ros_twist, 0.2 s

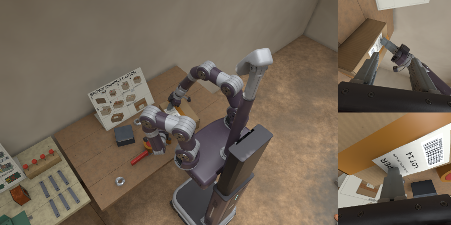R 495 -46 122, 22 38 -90, -88 47 -2, 0. L 362 117 226, 71 -65 -28, 22 -18 96, 60. Base. Camera -381 654 1494, 48 -39 -78, -63 -77 -1

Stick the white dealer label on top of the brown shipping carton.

right_twist: {linear: {x: -0.001, y: 0.002, z: 0.000}, angular: {x: 0.00, y: 0.00, z: 0.00}}
right_gripper: {position: 0.000}
left_twist: {linear: {x: -0.017, y: 0.113, z: 0.066}, angular: {x: 0.00, y: 0.00, z: 0.00}}
left_gripper: {position: 0.060}
cmd_vel: {linear: {x: 0.000, y: 0.000}, angular: {z: 0.00}}
